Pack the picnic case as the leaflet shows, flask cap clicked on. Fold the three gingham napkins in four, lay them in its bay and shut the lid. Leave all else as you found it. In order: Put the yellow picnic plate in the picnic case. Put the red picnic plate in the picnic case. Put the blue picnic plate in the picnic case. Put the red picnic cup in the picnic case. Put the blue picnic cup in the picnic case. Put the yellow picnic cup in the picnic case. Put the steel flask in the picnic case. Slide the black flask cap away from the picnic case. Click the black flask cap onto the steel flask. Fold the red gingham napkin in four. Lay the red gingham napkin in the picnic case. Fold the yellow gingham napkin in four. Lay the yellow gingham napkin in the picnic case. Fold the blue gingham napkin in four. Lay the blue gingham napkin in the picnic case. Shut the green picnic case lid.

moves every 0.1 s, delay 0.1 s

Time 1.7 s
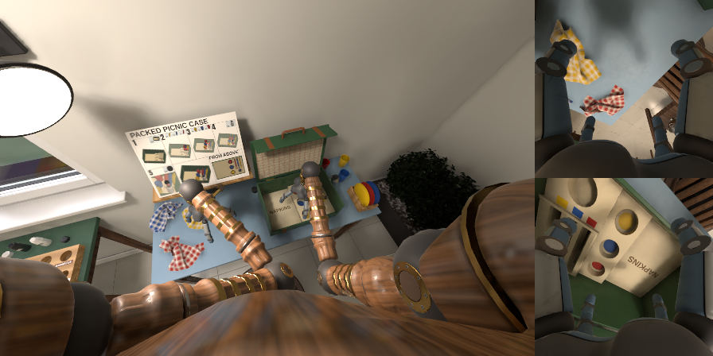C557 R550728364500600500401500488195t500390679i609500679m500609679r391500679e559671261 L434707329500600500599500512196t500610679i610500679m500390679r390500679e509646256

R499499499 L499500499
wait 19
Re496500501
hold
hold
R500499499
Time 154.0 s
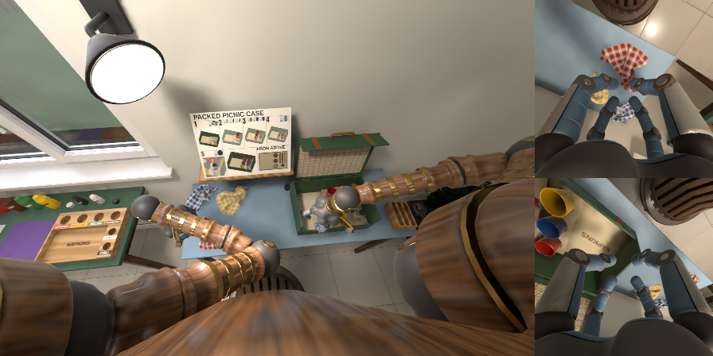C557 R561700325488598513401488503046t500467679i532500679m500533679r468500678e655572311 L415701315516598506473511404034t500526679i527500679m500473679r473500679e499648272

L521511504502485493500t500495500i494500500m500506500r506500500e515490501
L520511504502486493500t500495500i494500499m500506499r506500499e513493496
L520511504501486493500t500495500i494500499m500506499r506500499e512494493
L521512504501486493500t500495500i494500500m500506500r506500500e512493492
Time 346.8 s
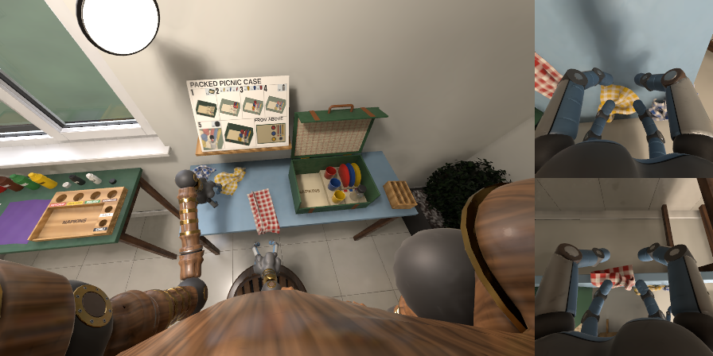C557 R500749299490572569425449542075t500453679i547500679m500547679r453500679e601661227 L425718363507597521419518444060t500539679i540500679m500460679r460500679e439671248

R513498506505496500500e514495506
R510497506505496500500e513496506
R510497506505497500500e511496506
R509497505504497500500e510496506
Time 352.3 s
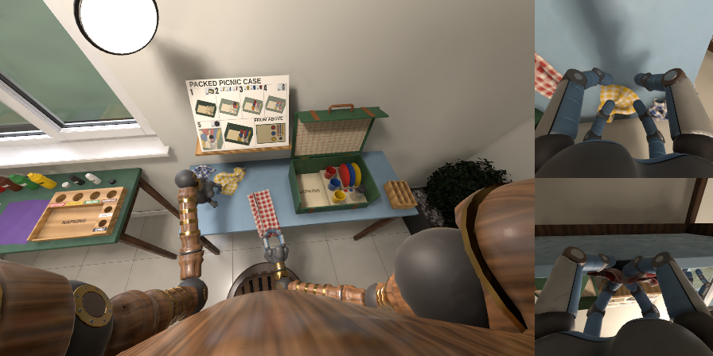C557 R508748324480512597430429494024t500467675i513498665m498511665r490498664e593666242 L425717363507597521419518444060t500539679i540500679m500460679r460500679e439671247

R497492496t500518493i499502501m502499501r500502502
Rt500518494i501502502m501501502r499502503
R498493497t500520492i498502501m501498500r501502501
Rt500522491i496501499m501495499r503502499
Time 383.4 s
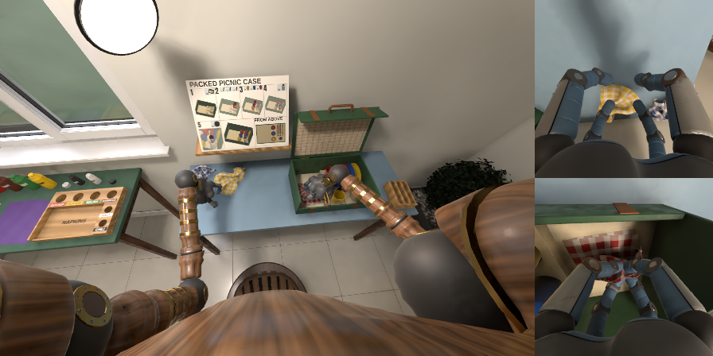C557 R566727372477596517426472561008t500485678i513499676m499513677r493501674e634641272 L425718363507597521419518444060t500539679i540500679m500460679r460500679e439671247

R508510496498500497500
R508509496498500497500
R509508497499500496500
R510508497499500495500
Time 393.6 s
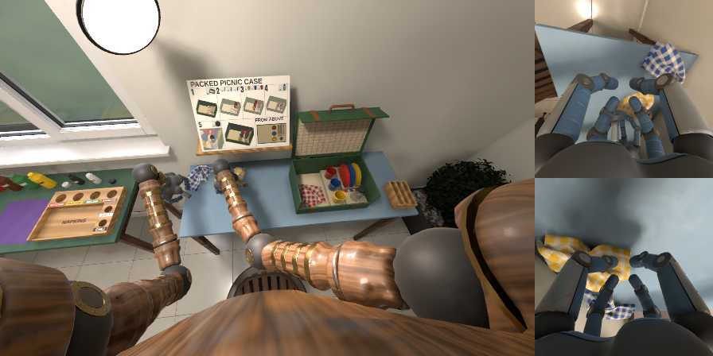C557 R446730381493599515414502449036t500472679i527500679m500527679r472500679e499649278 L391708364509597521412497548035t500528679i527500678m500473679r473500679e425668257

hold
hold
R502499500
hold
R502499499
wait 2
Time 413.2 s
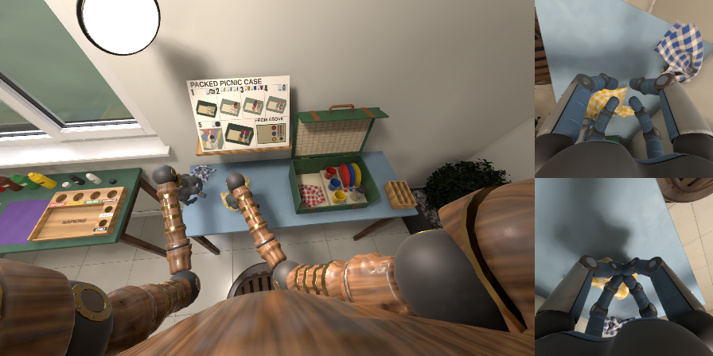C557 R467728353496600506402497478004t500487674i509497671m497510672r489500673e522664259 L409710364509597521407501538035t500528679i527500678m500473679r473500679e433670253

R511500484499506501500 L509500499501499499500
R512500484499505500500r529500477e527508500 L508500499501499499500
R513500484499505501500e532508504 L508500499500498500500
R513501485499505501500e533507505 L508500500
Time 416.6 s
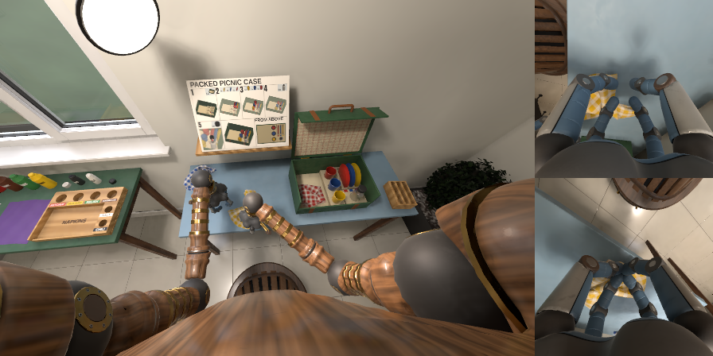C557 R484729328494600503400494507004t500487674i509497671m497510672r489500673e568671261 L441722356508599509406504533035t500528679i527500678m500473679r473500679e441671247

L521508492496501501500
L516507493497501501500
L513505494498501501500
L509503496
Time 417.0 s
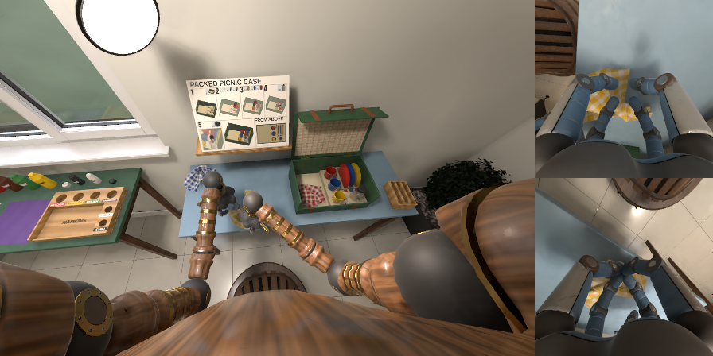C557 R484729328494600503400494507004t500487674i509497671m497510672r489500673e568671261 L450726352505600502406504535035t500528679i527500678m500473679r473500679e442671247

L504502498499500500500
L501500499
hold
hold
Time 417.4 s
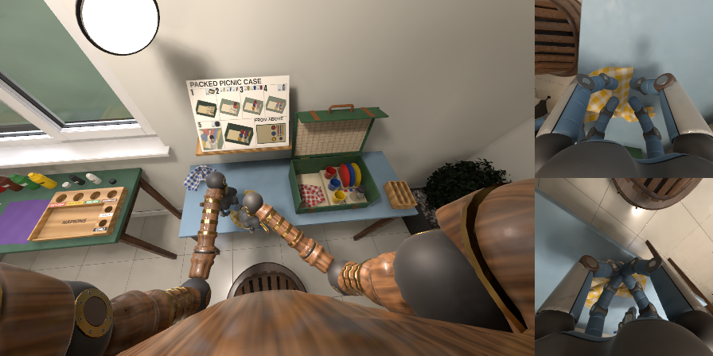C557 R484729329494600503400494507004t500487674i509497671m497510672r489500673e568671261 L452727351505600501406504535035t500528679i527500678m500473679r473500679e442671248

hold
L500502499
L500504499
L500507499500500501500
L501509499
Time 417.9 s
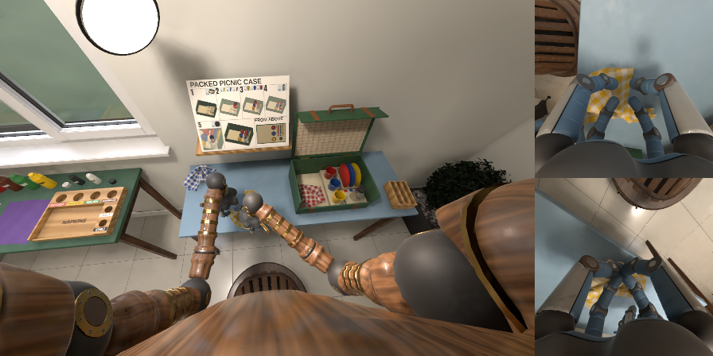C557 R484729329494600503400494507004t500487674i509497671m497510672r489500673e568671261 L452729351505600501406504535035t500528679i527500678m500473679r473500679e442671247

L501512498500500502500
L500514498
L500514499500500502500
L500514499
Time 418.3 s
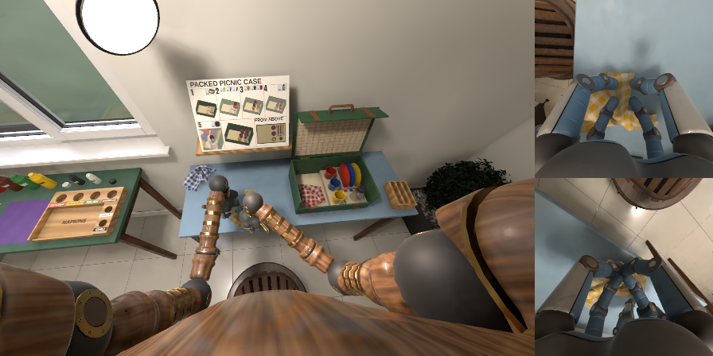C557 R484729329494600503400494507004t500487674i509497671m497510672r489500673e568671261 L452735351503600500406502535035t500528679i527500678m500473679r473500679e442671247

L501512499500500501500
L501510498500500501500
L500507499
L500505499501500501500
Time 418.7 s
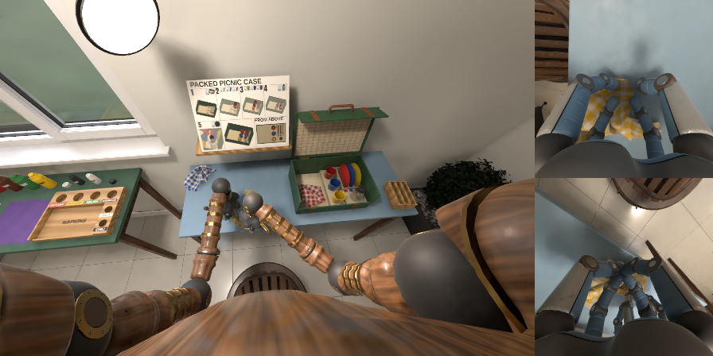C557 R484729328494600503400494507004t500487674i509497671m497510672r489500673e568671261 L452740351501600500406501535035t500528679i527500678m500473679r473500679e443671247

hold
hold
Li502500501
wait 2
L500500499
L500502499i501499501
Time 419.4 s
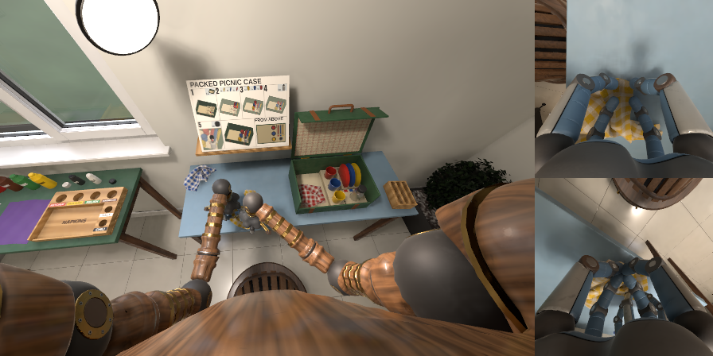C557 R484729329494600503400494507004t500487674i509497671m497510672r489500673e568671261 L452741351500600500406500535036t500528679i528500679m500473679r473500679e443671246

L501502499
L501502499
L500502499i499500499
L500502499t500498499i497500499m500502500r501500500
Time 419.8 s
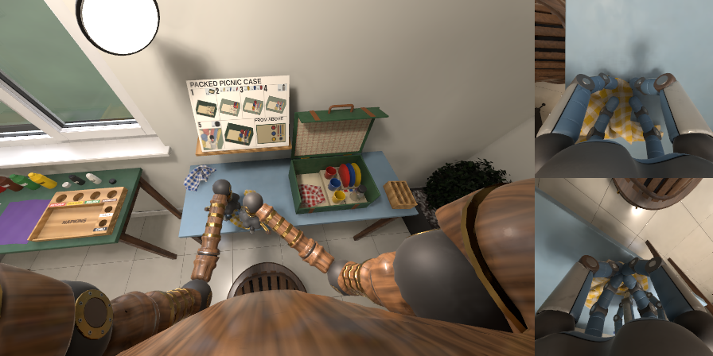C557 R484729329494600503400494507004t500487674i509497671m497510672r489500673e568671261 L452742351500600500406500535036t500528679i529500680m500473679r473500679e443671246

L500502500t500495498i494501498m500505498r505500498
Lt500492496i489501495m500510495r510500495
R500500499 L500501499t500490495i486500493m500513493r514500493
L500501499t500494498i491500496m500509496r509500496
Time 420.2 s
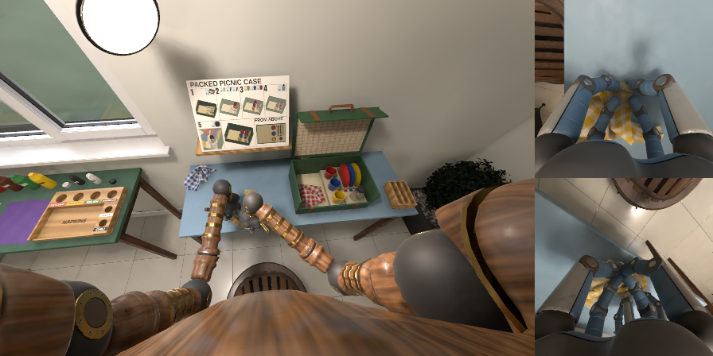C557 R484729329494600503400494507004t500487674i509497671m497510672r489500673e568671261 L452743351500600500406500535026t500523677i522500677m500478677r477500677e443671247

Lt500498500i497500499m500503499r503500499
L500501499t500501501i501500501m500499501r499500501
L501502499t500502501i503500502m500497502r497500502
L501502499t500503502i505500503m500495503r495500503
Lt500504502i506500503m500495503r495500503
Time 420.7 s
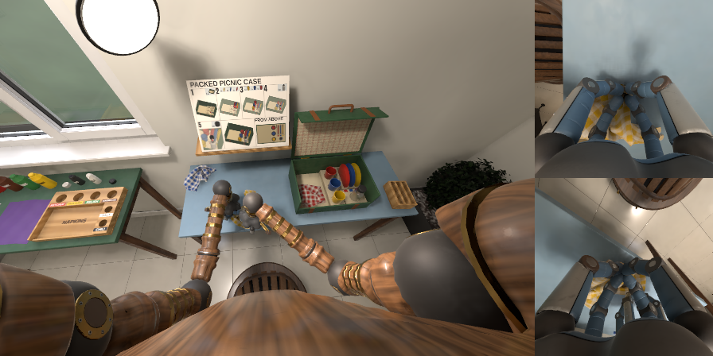C557 R484729328494600503400494507004t500487674i509497671m497510672r489500673e568671261 L452744351500600500406500535014t500517675i515500673m500484674r485500674e443671247

L501503499t500505503i505500503m500495503r495500503
L500503499i505500503r495500503
L500502499t500504502i503500502m500497502r497500502
Lt500500501i498500500m500502500r502500500
Lt500497499i494500498m500505498r505500498
Lt500492496i487500493m500513493r513500493
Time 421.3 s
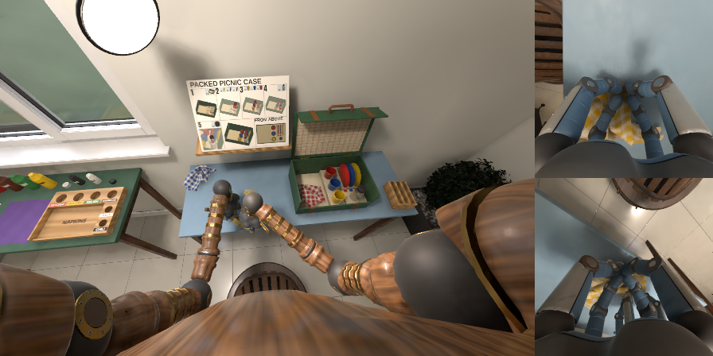C557 R484729329494600503400494507004t500487674i509497671m497510672r489500673e568671261 L452743351500600501406500535017t500519676i518500676m500482676r482500676e443671247

L501501498t500486492i480500487m500520487r520500487
L501501498t500485491i478500485m500522485r523499485
Li481501487m499519487
Lr522499486
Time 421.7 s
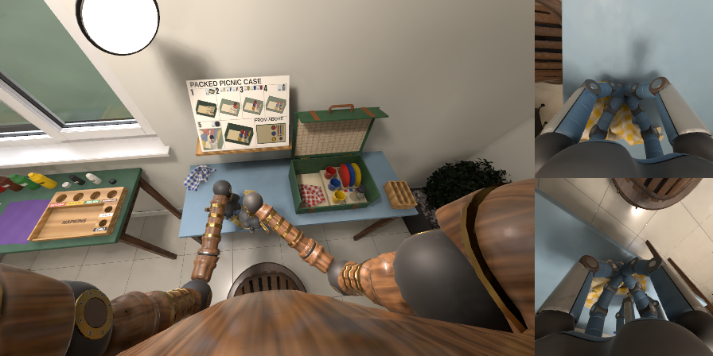C557 R484729328494600503400494507004t500487674i509497671m497510672r489500673e568671261 L452743351500600501406500535005t500514674i510500672m501489672r486501673e443671246

L501502499t500487492i482500488m499518488r521499486
Li483500489m499517489r520499487
Lt500484490i479500485m499522485r524499483
Lt500480487i473500479m499527480r530499478
Lt500480486i472500478m499528479r531499477
Lt500480486m499528478r531499476
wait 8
L500500498
L500498498
L501495499t500480486r532499476
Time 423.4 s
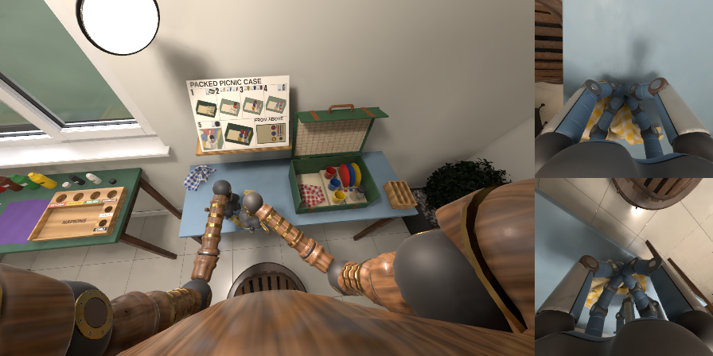C557 R484729329494600503400494507004t500487674i509497671m497510672r489500673e568671261 L452743351500600501406500535003t500512674i509500672m501490672r487501673e443671246

L501492499m499528478
L500489499
L500487499t500480486
L500486499
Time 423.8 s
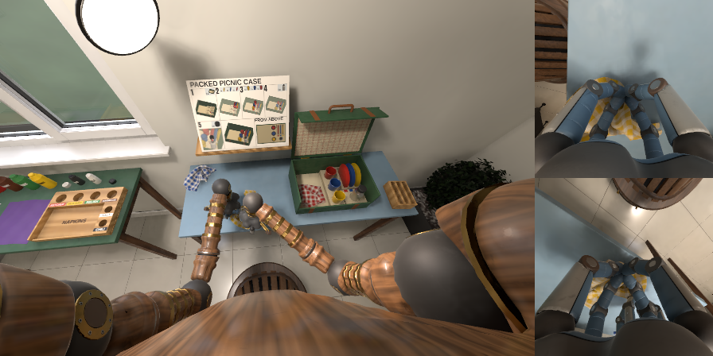C557 R484729328494600503400494507004t500487674i509497671m497510672r489500673e568671261 L452740351500600501406500535003t500512674i508501671m501490672r487501674e443671246

L500487500499500500500
L500487500i473499479
L500486499
L500486499
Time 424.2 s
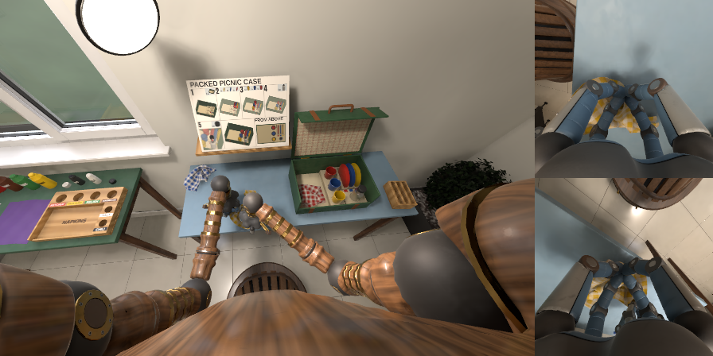C557 R484729328494600503400494507004t500487674i509497671m497510672r489500673e568671261 L452734351500600500406500535003t500512674i508501672m501490672r487501674e442671247

L501487499i473499478r532499475
L501489499
L500491499
L500493500
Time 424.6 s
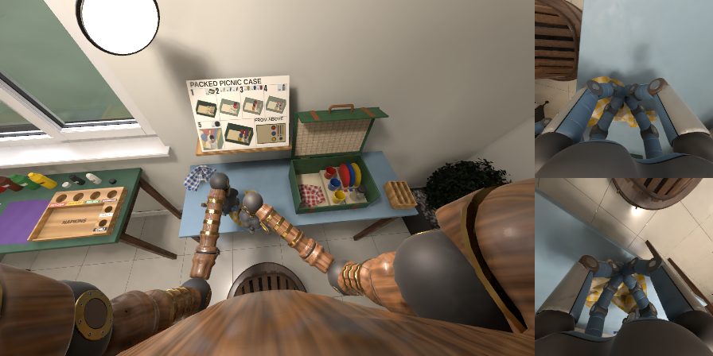C557 R484729328494600503400494507004t500487674i509497671m497510672r489500673e568671261 L452729351500600500406500535003t500512674i508501672m501490672r487501674e442671248

L500495500
L501497499
hold
hold
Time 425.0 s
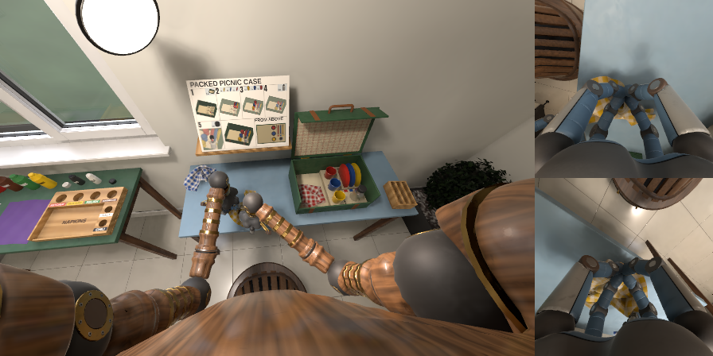C557 R484729328494600503400494507004t500487674i509497671m497510672r489500673e568671261 L452727351500600500406500535003t500512674i508501672m501490672r487501674e442671248

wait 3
Re496501496
hold
Re494500495
L500499499
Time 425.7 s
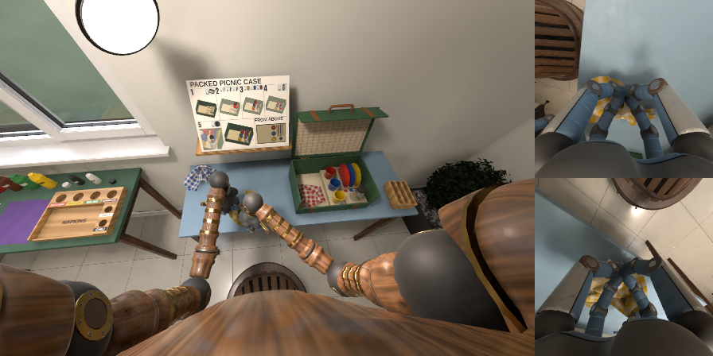C557 R484729328494600503400494507004t500487674i509497671m497510672r489500673e568671260 L452727351500600500406500535003t500512674i508501672m501490672r487501674e442671248

Re494501495
hold
Re495500496
hold
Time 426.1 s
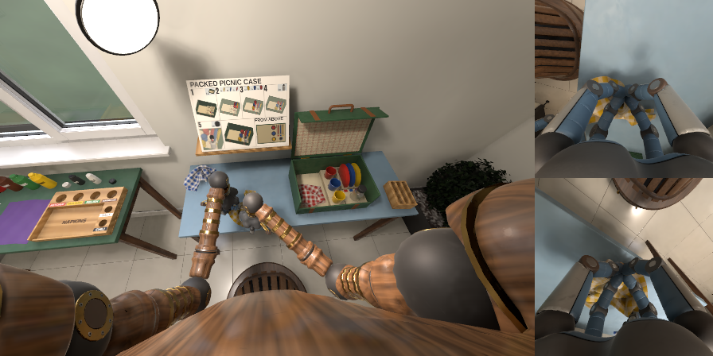C557 R484729329494600503400494507004t500487674i509497671m497510672r489500673e566671258 L452727351500600500406500535003t500512674i508501672m501490672r487501674e442671248

Re495500496
hold
hold
Re495501497
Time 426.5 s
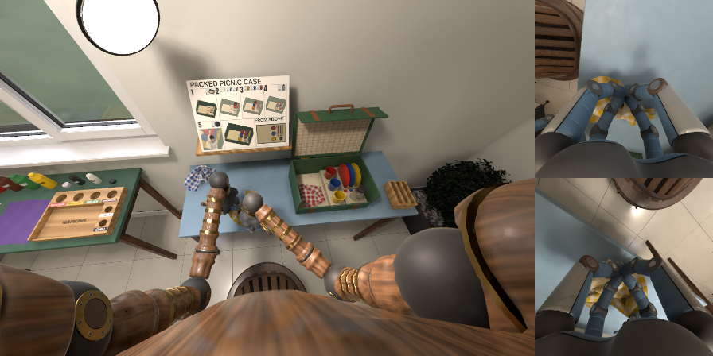C557 R484730328494600503400494507004t500487674i509497671m497510672r489500673e565671256 L452727351500600500406500535003t500512674i508501672m501490672r487501674e442671248

hold
hold
Re495500497
hold
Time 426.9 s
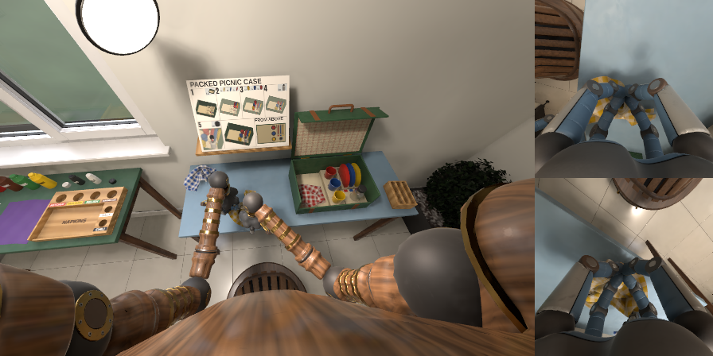C557 R484729328494600503400494507004t500487674i509497671m497510672r489500673e564671255 L452727351500600500406500535003t500512674i508501672m501490672r487501674e442671248

hold
Re496500497
hold
hold
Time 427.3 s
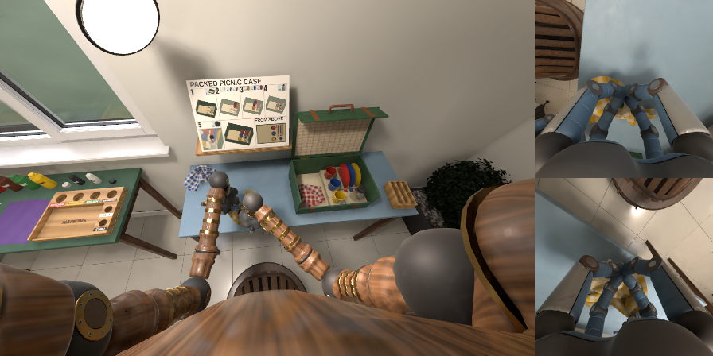C557 R484729328494600503400494507004t500487674i509497671m497510672r489500673e562671254 L452727351500600500406500535003t500512674i508501672m501490672r487501674e442671248

Re496500497
hold
hold
Re496500498
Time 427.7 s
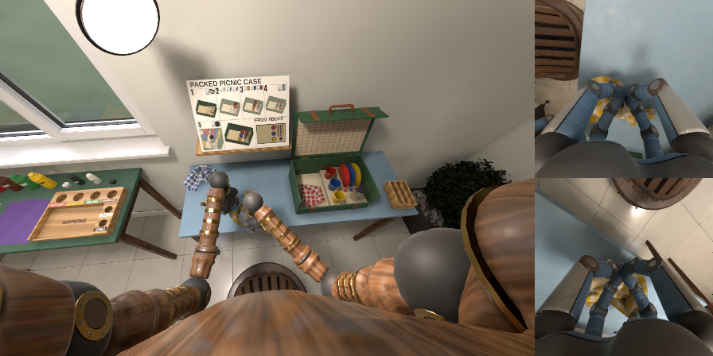C557 R484729329494600503400494507004t500487674i509497671m497510672r489500673e561671253 L452727351500600500406500535003t500512674i508501672m501490672r487501674e442671248

hold
hold
Re496500498
hold
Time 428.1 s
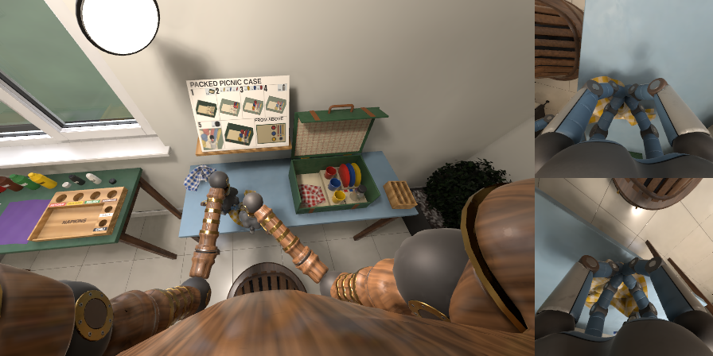C557 R484729328494600503400494507004t500487674i509497671m497510672r489500673e560671252 L452727351500600500406500535003t500512674i508501672m501490672r487501674e442671248

hold
Re496500497
hold
R501499500
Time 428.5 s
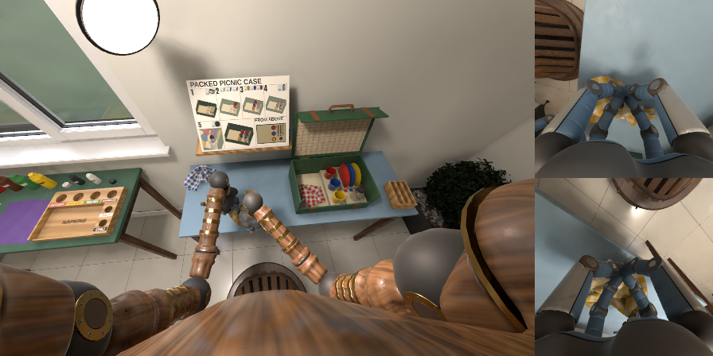C557 R484729328494600503400494507004t500487674i509497671m497510672r489500673e559671251 L452727351500600500406500535003t500512674i508501672m501490672r487501674e442671248

Re496500498
hold
hold
Re496499497
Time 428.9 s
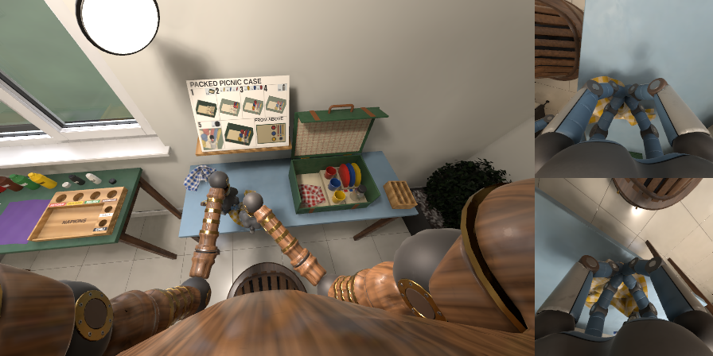C557 R484729329494600503400494507004t500487674i509497671m497510672r489500673e558671250 L452727351500600500406500535003t500512674i508501672m501490672r487501674e442671248

hold
Re495500497
hold
Re496500497
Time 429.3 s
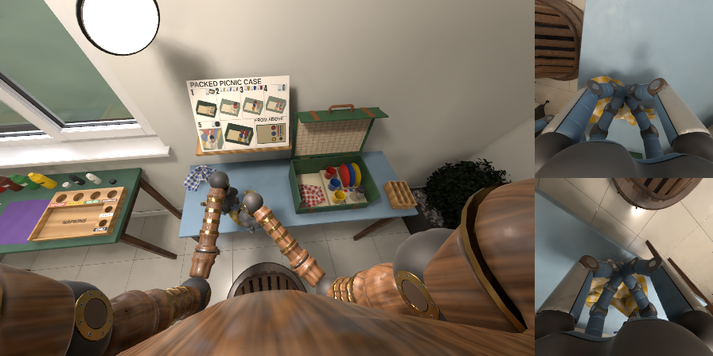C557 R484729328494600503400494507004t500487674i509497671m497510672r489500673e556671248 L452727351500600500406500535003t500512674i508501672m501490672r487501674e442671248

hold
Re495500497
hold
Re495499497
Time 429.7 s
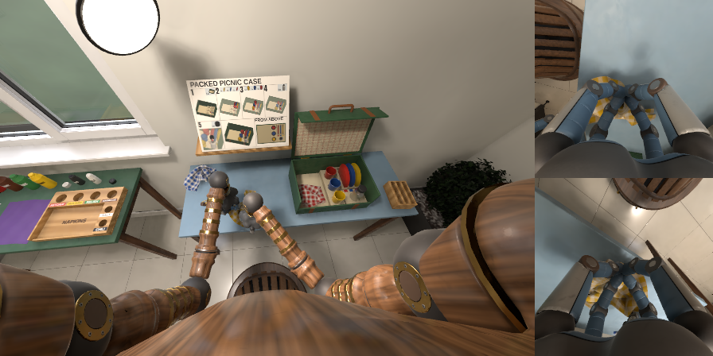C557 R484729329494600503400494507004t500487674i509497671m497510672r489500673e554671247 L452727351500600500406500535003t500512674i508501672m501490672r487501674e442671248

hold
Re494499496
hold
Re493499495
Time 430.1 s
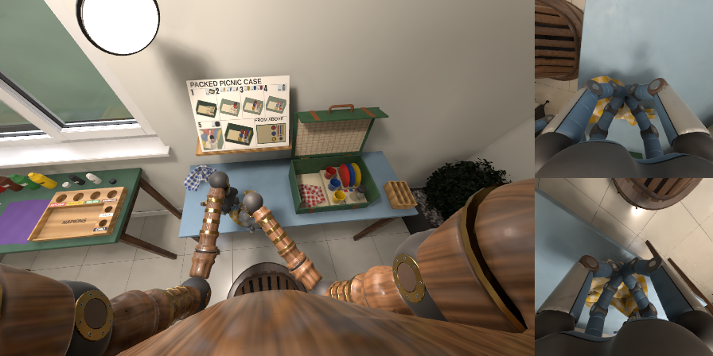C557 R484729328494600502400494507004t500487674i509497671m497510672r489500673e552671245 L452727351500600500406500535003t500512674i508501672m501490672r487501674e442671248

Re491499494
Re491499494
Re491499494
Re491498494
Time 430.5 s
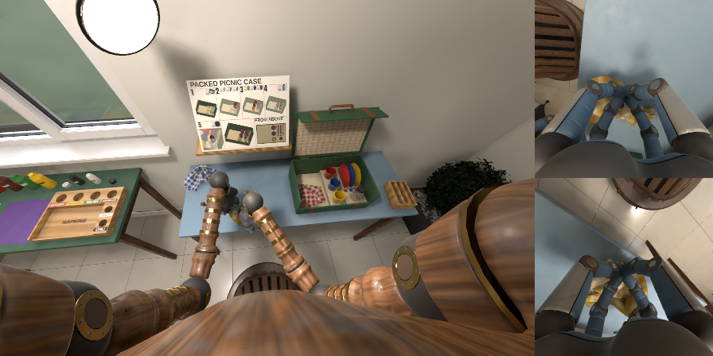C557 R484729328494600502400494507004t500487674i509497671m497510672r489500673e548670242 L452727351500600500406500535003t500512674i508501672m501490672r487501674e442671248

Re490498493
Re489497492
Re487497492
Re486497491
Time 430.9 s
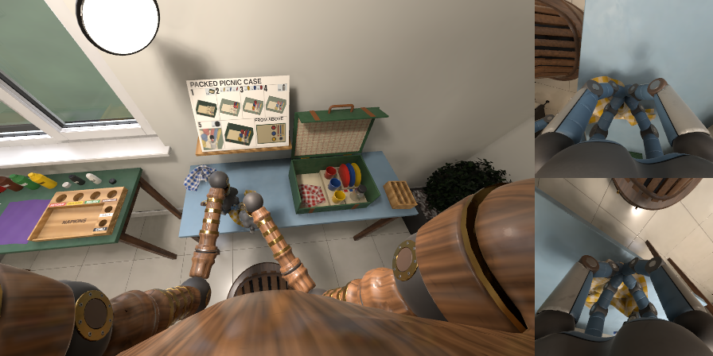C557 R484729329494600502400494507004t500487674i509497671m497510672r489500673e544669239 L452727351500600500406500535003t500512674i508501672m501490672r487501674e442671248

R501498499 L500498499
R500495499e495499498 L500496500501499500500
R500492500 L499493501502498499500
R501489500500499501500 L499490501502498499500
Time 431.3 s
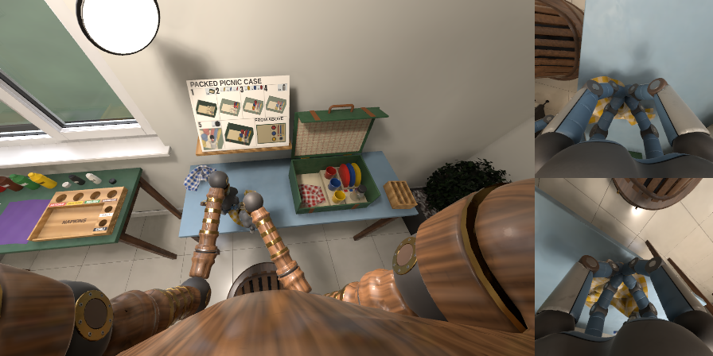C557 R484728328494600502400494507004t500487674i509497671m497510672r489500673e539668236 L452726351500600500406500534003t500512674i508501672m501490672r487501674e442671248

R501486500 L498486502502498499500
R500483500500498501500 L497484502503497498500
R499480500500498501500 L497481503504496498500
R499477500500498502500 L496479504505496498500
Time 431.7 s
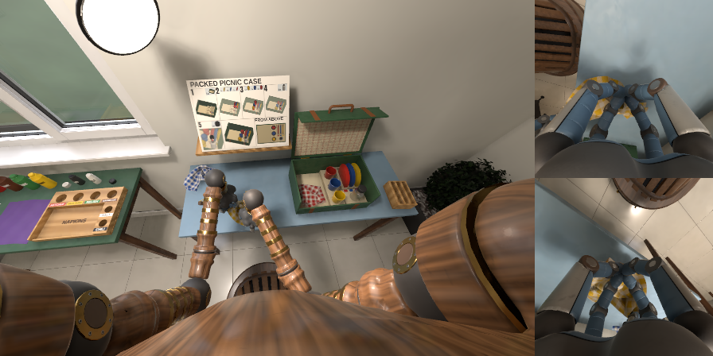C557 R484723329493600502400493506004t500487674i509497671m497510672r489500673e540668237 L451721352502600503405501531003t500512674i508501672m501490672r487501674e442671247

R500475501500497502500 L495477504505495498500
R499474501500497502500e504502513 L496477504505495497500
R499475501500498501500i473503479e505502515 L497477505505495497500
R499475502500498501500e508503519 L496477505505495498500
